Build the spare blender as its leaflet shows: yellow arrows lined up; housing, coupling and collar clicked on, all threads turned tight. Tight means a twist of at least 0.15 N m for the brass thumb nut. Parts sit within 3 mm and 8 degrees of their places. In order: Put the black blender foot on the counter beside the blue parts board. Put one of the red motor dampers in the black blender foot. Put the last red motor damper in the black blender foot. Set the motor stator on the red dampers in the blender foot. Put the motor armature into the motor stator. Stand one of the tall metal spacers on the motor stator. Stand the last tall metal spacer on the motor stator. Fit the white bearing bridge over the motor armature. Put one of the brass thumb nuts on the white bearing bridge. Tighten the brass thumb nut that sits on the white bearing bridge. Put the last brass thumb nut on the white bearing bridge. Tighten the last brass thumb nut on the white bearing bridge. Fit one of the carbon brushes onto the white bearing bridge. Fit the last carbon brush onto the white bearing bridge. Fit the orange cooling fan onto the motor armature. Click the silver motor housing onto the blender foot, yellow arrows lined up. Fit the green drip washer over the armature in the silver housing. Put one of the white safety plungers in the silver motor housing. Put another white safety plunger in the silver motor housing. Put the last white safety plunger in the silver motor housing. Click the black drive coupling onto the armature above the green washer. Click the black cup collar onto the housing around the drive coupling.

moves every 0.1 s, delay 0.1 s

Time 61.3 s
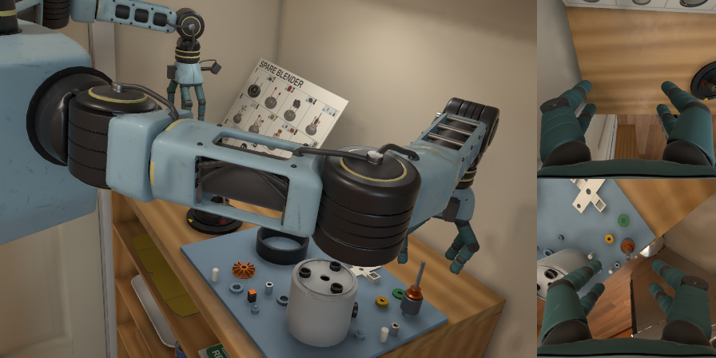C526 R575608411500600500599500484064t518460631i519540631m481541631r481459631e527556351 L458606548500600500552500414091t518553631i519446631m481447631r481553631e387542517

hold
R499500500t500505500i500495500m500495500r500505500
R500507500
R501515500t500505500i500495500m500495500r500505500
R500524500t500505500i500495500m500495500r500505500
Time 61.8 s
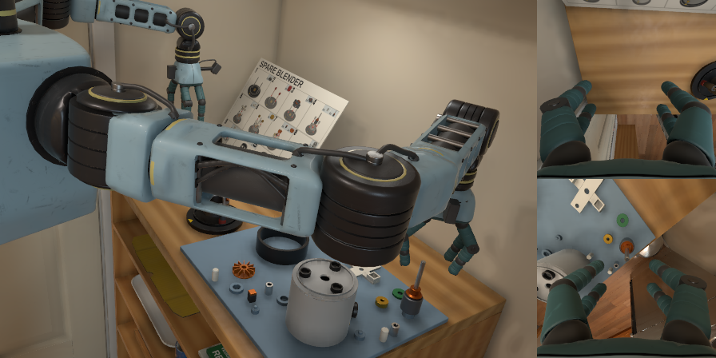C526 R575609411500600500599500484056t518464631i519537631m481537631r481463631e527556351 L458606548500600500552500414091t518553631i519446631m481447631r481553631e387542517

R499530499t500505500i500495500m500495500r500505500
R499533499t500505500i500495500m500495500r500505500
R499533499t500505500i500495500m500495500r500505500
R499529500t500505500i500495500m500495500r500505500
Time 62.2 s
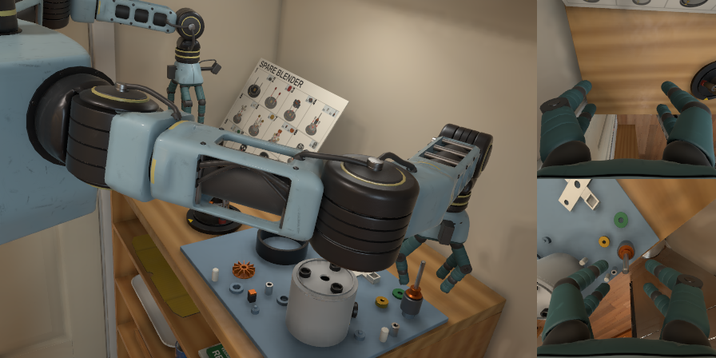C526 R576619411500600500599500484046t518469631i519531631m481532631r481468631e527558352 L458606548500600500552500414091t518553631i519446631m481447631r481553631e387542517

R498524500t500506500i500495500m500495500r500505500
R498516500t500506500i500495500m500495500r500505500e501501503
R498511500t500506500i500495500m500495500r500505500
Rt500506500i500495500m500495500r500505500
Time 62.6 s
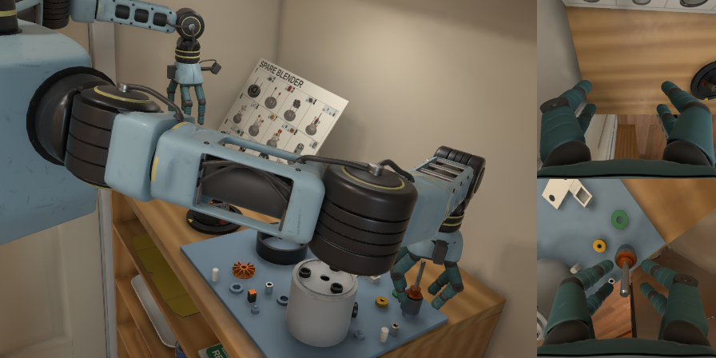C526 R576627411500600500599500484032t518477631i519525631m481526631r481474631e527560353 L458606548500600500552500414091t518553631i519446631m481447631r481553631e387542517

Rt500506500i500495500m500495500r500505500
Rt500506500i500495500m500495500r500505500
R499499499t500506500i500495500m500495500r500505500
Rt500506500i500495500m500495500r500505500
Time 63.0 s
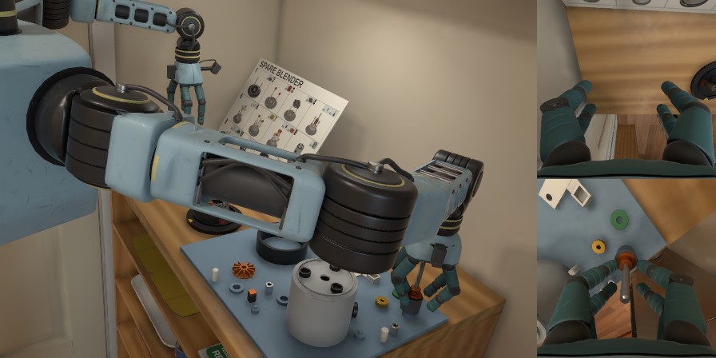C526 R576628411500600500599500484021t518483632i519520631m481521631r481479631e527560353 L458606548500600500552500414091t518553631i519446631m481447631r481553631e387542517

Rt500500499i500495500m500495500r500505500
Ri500495500m500495500r500505500
Ri500500499m500495500r500505500
Ri500501500m500495500r500505500
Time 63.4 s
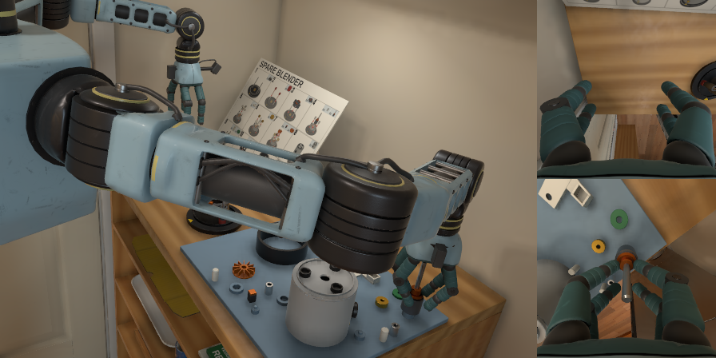C526 R576628411500600500599500484016t518484631i519516631m481515631r481485631e527560353 L458606548500600500552500414091t518553631i519446631m481447631r481553631e387542517

Rm500495500r500505500
Rm500495500r500505500
Rt500499500m500495500r500505500
Rm500495500r500505500
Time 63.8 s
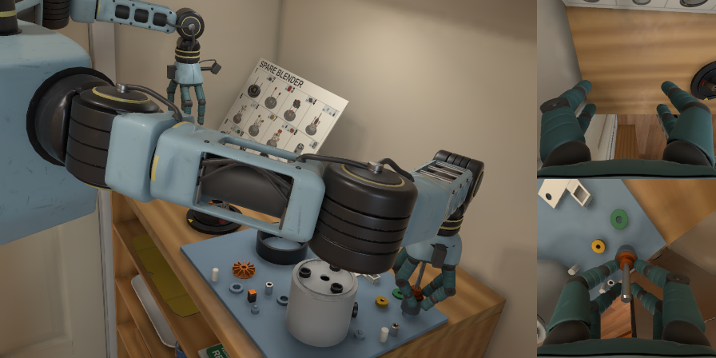C526 R576628411500600500599500484018t518484631i519517631m481510631r481490631e527560353 L458606548500600500551500414091t518553631i519446631m481447631r481553631e387542517

Rm500495500r500505500
Rt500503499i500494498m500496498r500504498
Rt500510497i500484494m500487493r500514493
Rt500504501i500495500m500497500r500503500
Rt500502499i500495498m500494497r500507497
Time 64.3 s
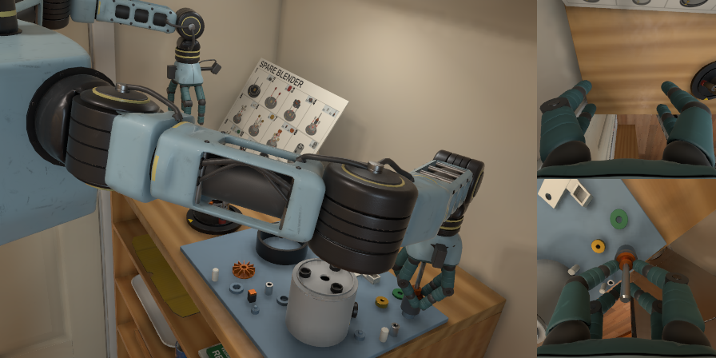C526 R576628411500600500599500484013t518485630i519514630m481506630r481494631e527560353 L458606548500600500552500414091t518553631i519446631m481447631r481553631e387542517

Rt500509496i500486494m500484492r500516492
Rt500515492i500476487m500476485r500525484
Ri500476488m500476485
Rt500515494m500476485r500525485
R497498501t500514494
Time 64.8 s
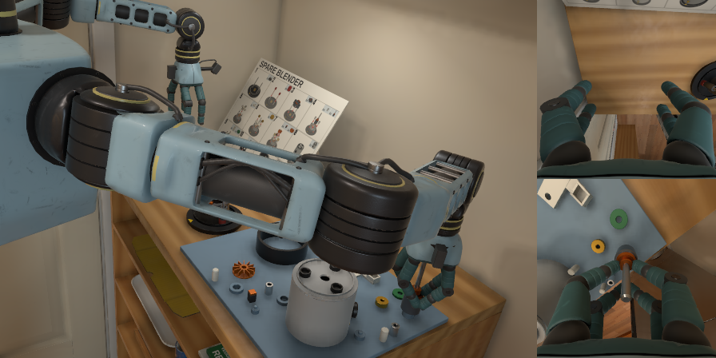C526 R576628411500600500599500484012t518486630i519514630m481505630r481495631e527560353 L458606548500600500552500414091t518553631i519446631m481447631r481553631e387542517

hold
hold
hold
hold
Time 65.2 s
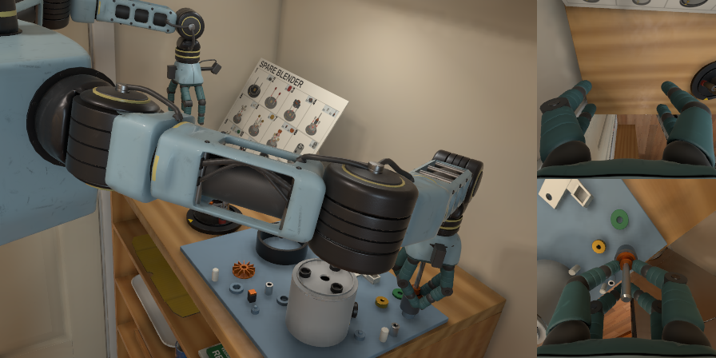C526 R576628411500600500599500484012t518486630i519514630m481505630r481495631e527560353 L458606548500600500552500414091t518553631i519446631m481447631r481553631e387542517

R498492500
R498486500
R496480502500501500500
R492478505
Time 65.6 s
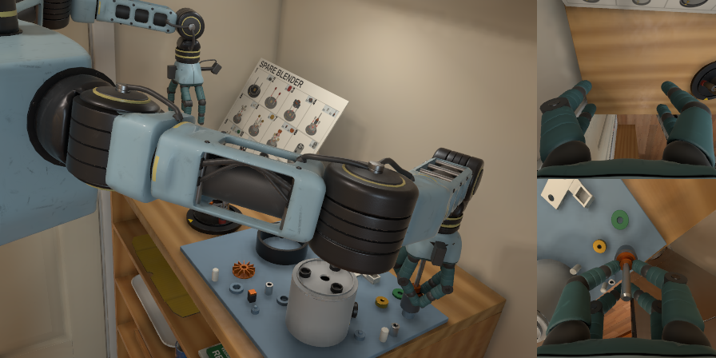C526 R576626411500600500599500484012t518486630i519514630m481505630r481495631e527559352 L458606548500600500552500414091t518553631i519446631m481447631r481553631e387542517

R481478514500502500500
R469480524500503500500
R457484534500505500500
R449486541500506500500
